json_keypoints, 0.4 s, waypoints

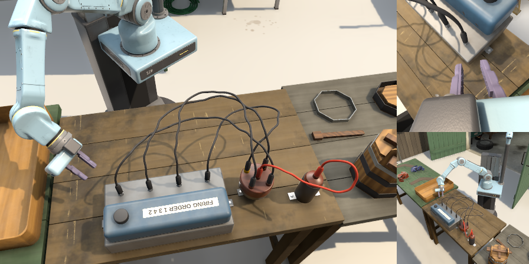R 504 -459 161, 66 29 -69, 40 -92 0, 30. Base. Camera 1018 -512 923, -44 38 -82, 66 76 0
{"arm": {"points": [423.8, -493.7, 243.2, 493.6, -435.8, 160.8, 513.5, -481.5, 160.6]}, "base": [0.0, 0.0, 0.000]}

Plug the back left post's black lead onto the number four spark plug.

{"arm": {"points": [396.3, -506.5, 263.3, 465.9, -448.3, 181.0, 485.9, -493.9, 180.6]}, "base": [-0.1, 0.0, 0.000]}
